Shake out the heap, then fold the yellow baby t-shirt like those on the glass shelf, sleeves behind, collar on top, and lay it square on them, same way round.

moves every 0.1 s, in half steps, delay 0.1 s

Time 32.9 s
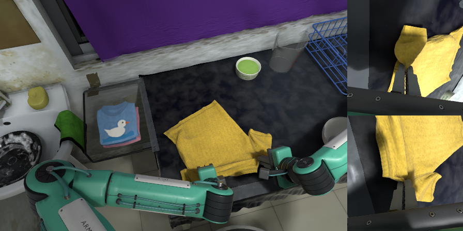C558 R565687320474582552479443580002e658626337 L518687308496582558478443579003e429624280

R504508489502500498500 L502508487500500502500
R501502496
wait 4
L500498498
hold
hold
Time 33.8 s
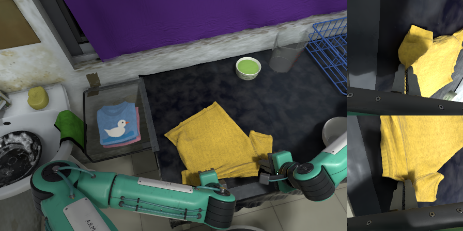C558 R565689318475582552478443579002e656628337 L518689306496581558479443579003e430626281

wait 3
L500498498500500500510
L500496498500500500519
L500494498
L502494498500500500512
L501494496
L501492496500500500504
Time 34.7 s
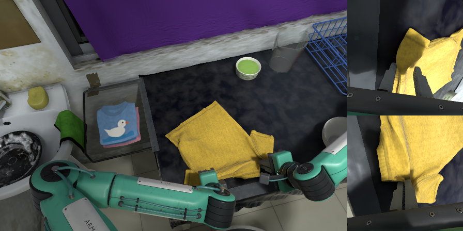C558 R565689318475582552478443579002e656628337 L518688306496582558479443579034e430626281

L501486494498498498500
L500482492493498497504
L500474488489498494500
L499468486482496491504
L497464484478496490500e479462484
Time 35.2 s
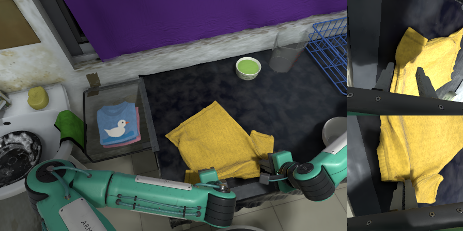C558 R565689318475582552478443579002e656628337 L518684304498585552476449583047e428622280

L497464484476496490504e479460484
L499464482477496488500e478462480
L499464484477494488505e480470479
L499468486480496492500
L500476490485498495500
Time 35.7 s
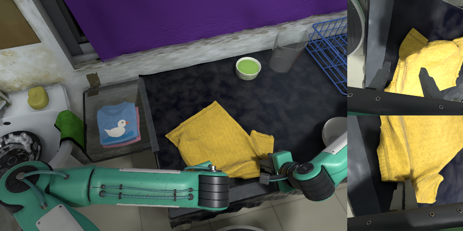C558 R565689318475582552478443579002e656628337 L517675300504594535469468589055e423614276

L499486492493498495500
L499496496
L502500498500500500500
hold
hold
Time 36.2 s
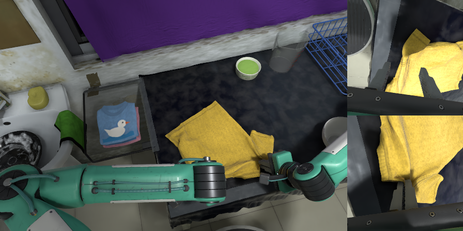C558 R565689318475582552478443579002e656628337 L517672299507596528467475591055e422612274

R502498498500500502510 L495498505
R501496496500500502520 L490496510498498500500
R501494496 L487494515496496501500
R500494498502500500512 L485496519496496499500
R500492498 L484496521496496499500
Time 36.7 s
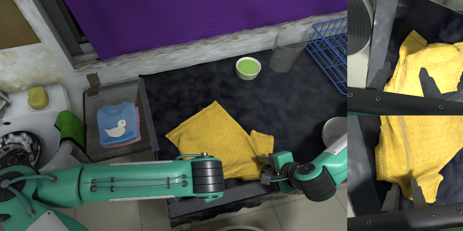C558 R566688318475581552479443579032e657628337 L515672301506596527465477591055e420611272

R500490498500500498503 L482496522494494501497
R500480498496500499500 L479494526494494501497
R500470500493500497504 L477494529494494501500
R498458502489502496500 L477494527494494499500
R497450507487502494504 L479494528494494499500
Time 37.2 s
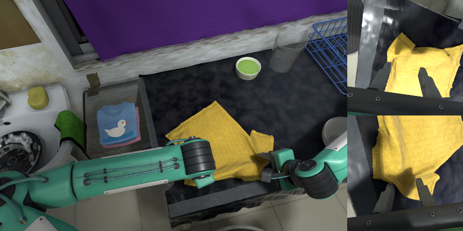C558 R565683318476584550478446581042e657623338 L510671309505598522461482590052e418609269

R495456507485500495500e503452504 L477496531494494501500
R494470509485500495500 L477496531492494501500
R492484514484498493500 L477496529492494500500
R489494518486498492500 L479496528494494499500
R484500525489496494500 L481496528494494501500e501490504
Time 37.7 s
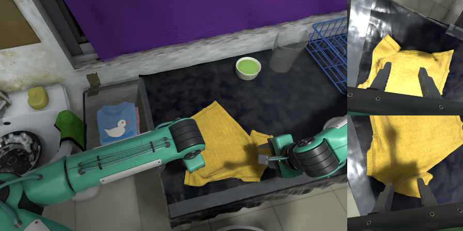C558 R564675321481590539476458587046e657615339 L504670316505599515456488589052e418609268

R482502532489494494500 L483498526494496501500
R479502539486492492500 L483500526496496501500
R474504546486492490500 L483502526494494499500
R469506551486490492500 L483504528494494499500
R468506557488490492500 L483506528494494499500
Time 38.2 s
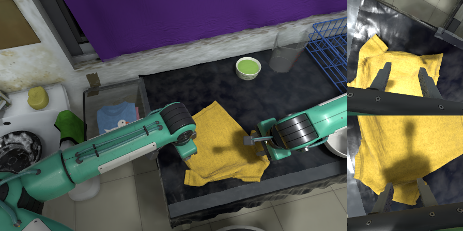C558 R557676332486596525467472590046e653612340 L498670324504599509451494587052e418608269

R467504559488490492500 L483508528494494501500
R465504562488488490503 L483510530494496501500
R463506564488488490500 L483514530494496499500
R464506566488488492500e447498512 L483514528494494499500
R464506566488488492500e445500510 L485514527494494499500
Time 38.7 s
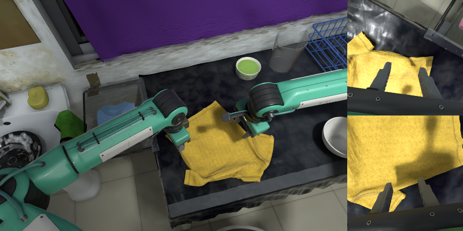C558 R549678347492599513457485589049e645612343 L494673332504600504448499585052e420609271

R463506564488488492500e441502511 L485516527494494501500
R463508562489490494500 L485516527494494501500e511510514
R465508562491490494500 L486516525494496499500e511506514
R467502559493490493500 L488510525496496499500e513502516
R471506552493490493500 L488514521496496501500
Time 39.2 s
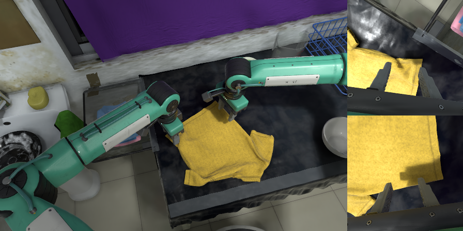C558 R538680366499600500447499585049e626612345 L489678340505600497443505582052e423611275

R473502548493492495500 L490512520496496501500
R477504541493492495500 L491512518496496501497
R480504534495492495500 L493508516496496499500
R485502527495494497500 L494506511
R493500516498498498500 L497502505
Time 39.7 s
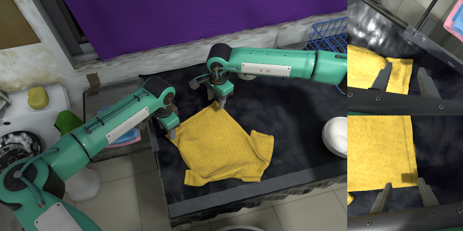C558 R531681378505600494440508580049e612614345 L486681346506600493440509580049e425613278

R499498504
L502496500
hold
hold
hold
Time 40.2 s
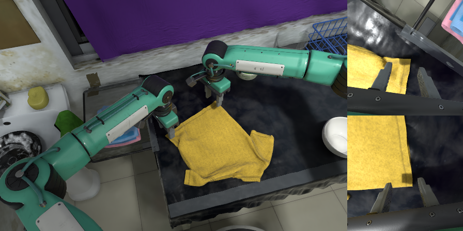C558 R530681379505600493440509580049e611614345 L486681346506600493440509580049e425613278

R504506499 L502506498
R506516499 L504516499
R506524501 L506524499
R507528503 L506528499
R506530501 L506530499
R506530501 L506530499
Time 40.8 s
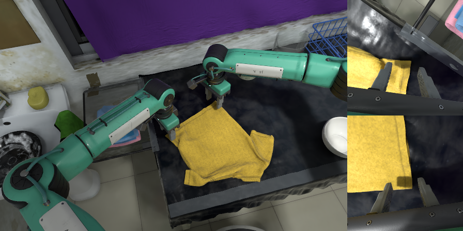C558 R531686380505600493440509580049e611616345 L486686346506600493440509580049e426616279

R506526501 L504526499
R506520501 L504520499
R504510499 L504510499
R504504499500500500503
hold
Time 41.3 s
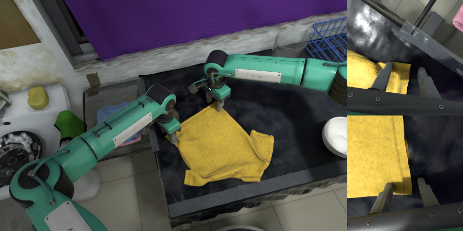C558 R532692380505600493440508580049e611619344 L487692347505600494440508580050e427619279

hold
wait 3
R502504500500500500491 L504504497498500500492
hold
hold
hold
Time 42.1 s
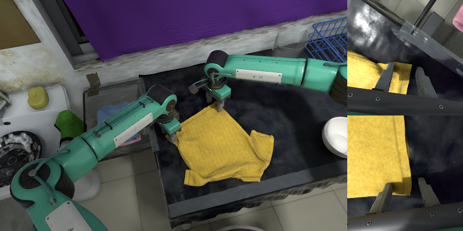C558 R532692380505600493440508580051e612619344 L487692347504600494440508579042e427619279

hold
hold
hold
hold
R502504498498500500492 L504504497498502498492
hold
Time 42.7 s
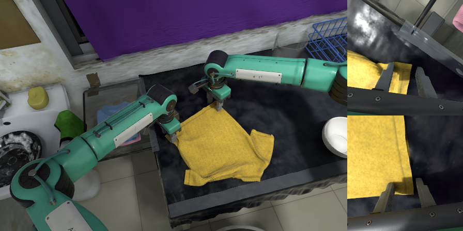C558 R532692381505600494440508580034e612620344 L487692347505600494440508579042e427619279

R504504497
R504504497500500498500 L504504497500500498497
hold
hold
hold
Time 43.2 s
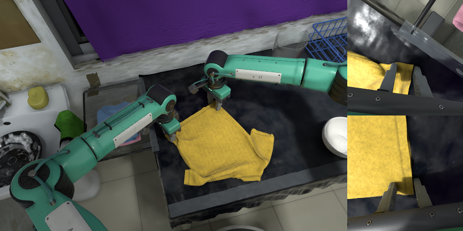C558 R532692381505600494440508580034e611619344 L487692347505600494440508579031e427619279

hold
hold
L504502497498500500503
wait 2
L502504500500502500497
L502504498500502500490
L502504498500500500503
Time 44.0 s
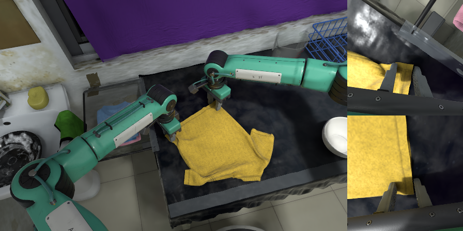C558 R532692381505600494440508580034e611619344 L487692347505600494440508580024e427619279

L502502498
hold
hold
hold
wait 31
R504504497498500500490 L498504502500500500492
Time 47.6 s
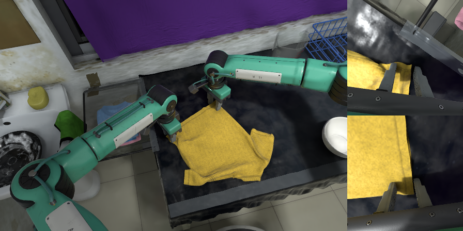C558 R532692381505600494440508580034e611620344 L488692346505600494440508580033e427619279

hold
hold
R502504498500500498500
R502504498500500498492 L502504498498500500490
L502504498498500500490
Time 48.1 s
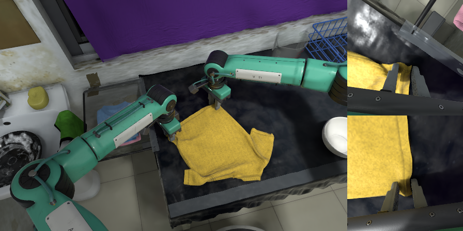C558 R532692381505600494440508580016e611620344 L487692347505600493440508580015e427619279

R504504497
L502504498500500500500
R504504497500500500493 L502504498500500500494
hold
hold
hold
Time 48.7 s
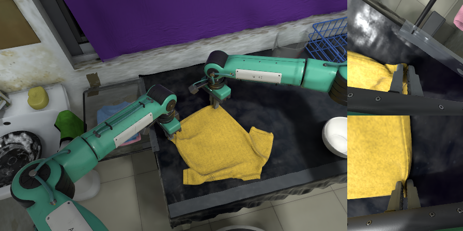C558 R532692380505600494440508580009e611620344 L487692347505600493440508580009e427619279

R502504498500500500495 L502504498500500500495
hold
R502506498
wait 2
L502506498500500500490
hold
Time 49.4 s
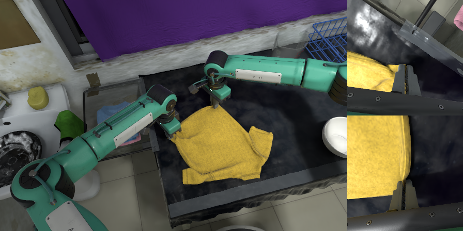C558 R532692380505600494440508580004e611620344 L487692347505600493440508580003e427619279

hold
R505494495 L503494495e503492506
R508482490 L504482491500502502500
R512468486500502500500 L508468490
R511458484500504502500 L510458488
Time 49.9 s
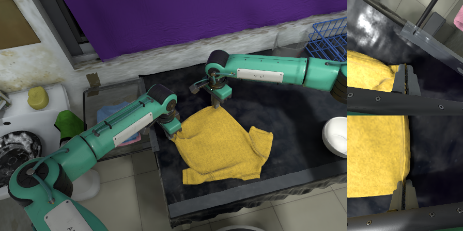C558 R533689379505600493441509580004e614618345 L488689346505600494441508580003e426617279

R513452481 L510452486500504500500
R515450481502502500500 L510452486
R515448481502504500500 L512448486502504502500
R516446479500504502500 L512444486502504502500
R518442476500504502500e515488503 L513442483e498470500
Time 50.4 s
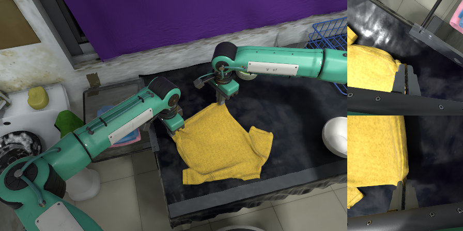C558 R537676374504600494443507582004e622611345 L491676342504600495443507582003e425611278

R518440478e523470502 L513442483500504500500
R518442476500504502500 L513442483500504502500
R518442476502504502500 L513442483500504502500
R518442476502504500500 L513442485502504502500
R518444478500506500500 L512444486502506500500
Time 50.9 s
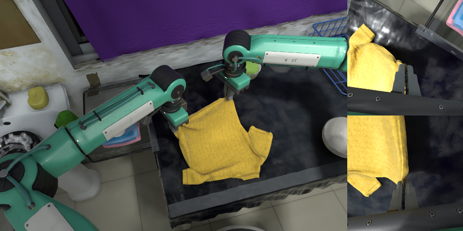C558 R541661368503600496446505584004e629603345 L494661338503600495446505584003e424603277

R516444477500506500500 L512444486502506500500e502470500
R516444477500506500500 L512442488500506500500
R518440476502506500500 L513440485500506502500
R519438474502506502500 L513440485500506502500
R521436472502506502500 L513436485502508502500
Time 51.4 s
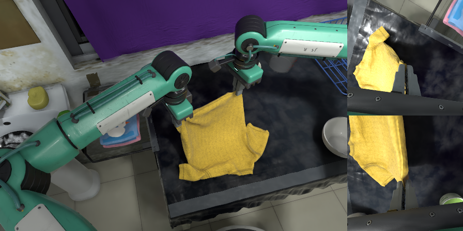C558 R545647363502600496450504586004e634597344 L496647335502600496450504586003e424597277

R521434470500508500500 L515434485502508500500
R521434472500508500500 L515432485502508500500
R521432470502508500500 L513432485500508500500e511468504
R523432469502510500500 L513432485500508502500e511464502
R523432469500510500500 L515432485502510502500e511466502
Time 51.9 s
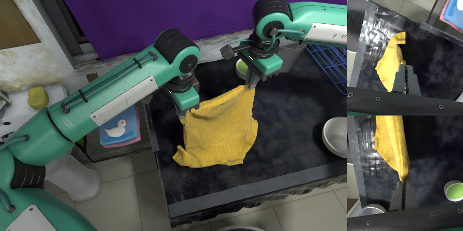C558 R551628354501600498457503590004e641586341 L500628331501600497457503590003e427587277

R523432469500508500500 L515432483502510502500e511468502
R521432470502508500500 L515432485500510500500e511470502
R521434470502510502500 L513434485500508500500e515468503
R519438472500510502500e517454481 L512438488502508500500e513468502
R519440472500508500500e516442475 L512438488502508500500e513452491
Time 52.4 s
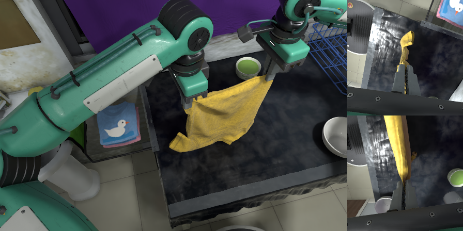C558 R557611347500600499465501594004e646576337 L504611327501600499465501593003e429578277

R519440472502508500500e514450477 L512440486502510502500e514448489
R517444474502508500500e511468484 L512444486502508502500e515460493
R516448477500508500500e508474486 L512450490500508500500e515462493
R514456479500508500500e509466482 L509454492500506500500e514456487
R512458479502506500500e512458475 L508458490500506500500e512464490
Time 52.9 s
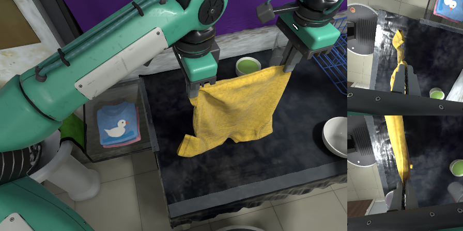C558 R561597341500600499471501596004e650565332 L507597325500600499471501596003e433565273

R513462481502504500500e508466480 L508462488502506500500
R510468486500504500500e506482489 L506470491
R505482493 L503482495
hold
hold
